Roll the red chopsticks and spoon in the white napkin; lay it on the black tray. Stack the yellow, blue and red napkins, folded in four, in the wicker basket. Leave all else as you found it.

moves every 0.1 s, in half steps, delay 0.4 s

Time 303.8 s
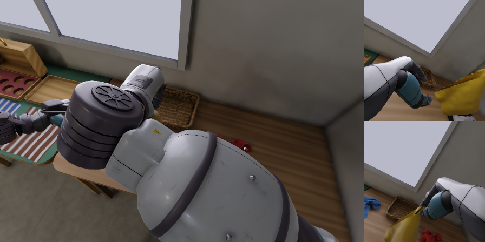C554 R487588329505594535535466587000t519549654i530564655m505559653e567580225 L432633343590541483481500402044t521474654i530410655m506410655e272594291

hold
hold
hold
hold
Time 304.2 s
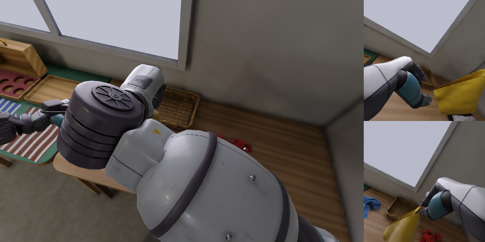C554 R487588329505594535535466587000t519549654i530564655m505559653e567580225 L432633343590541483481500402044t521474654i530410655m506410655e272594291

hold
hold
hold
hold
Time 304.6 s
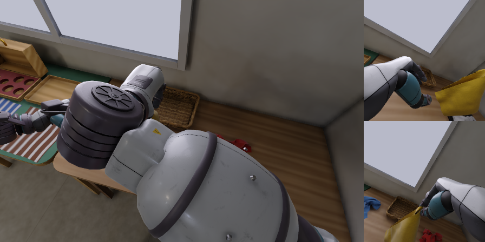C554 R487588329505594535535466587000t519549654i530564655m505559653e567580225 L432633343590541483481500402044t521474654i530410655m506410655e272594291

hold
hold
hold
hold
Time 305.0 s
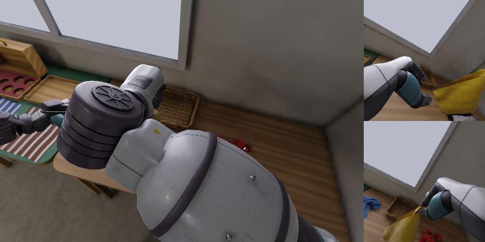C554 R487588329505594535535466587000t519549654i530564655m505559653e567580225 L432633343590541483481500402044t521474654i530410655m506410655e272594291

hold
hold
hold
hold
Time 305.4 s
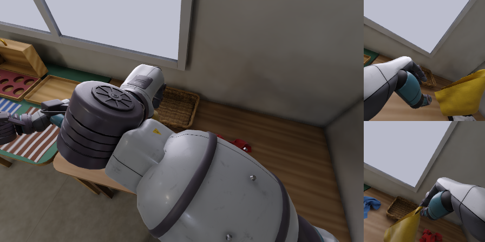C554 R487588329505594535535466587000t519549654i530564655m505559653e567580225 L432633343590541483481500402044t521474654i530410655m506410655e272594291

hold
hold
hold
hold
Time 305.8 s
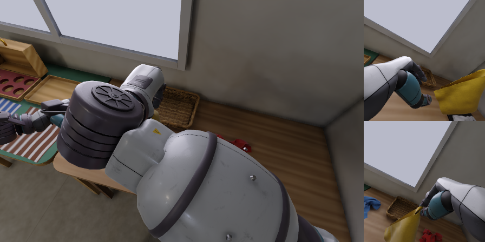C554 R487588329505594535535466587000t519549654i530564655m505559653e567580225 L432633343590541483481500402044t521474654i530410655m506410655e272594291

hold
hold
hold
R500498504500494500500 L503502501499500498500
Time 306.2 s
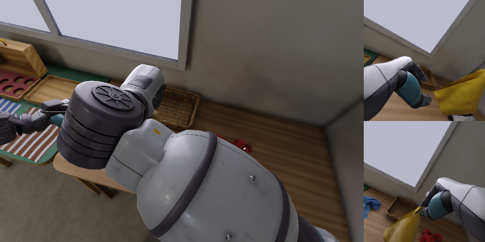C554 R487588329505594535535466587000t519549654i530564655m505559653e567580225 L432633343590541483481500402044t521474654i530410655m506410655e272594291

R500498507500486500500 L504504500
R501498509500482500500 L506504499
R503498508500482500500e511502479 L505502497499498498500
R503498508501482502500e511500476 L505502497
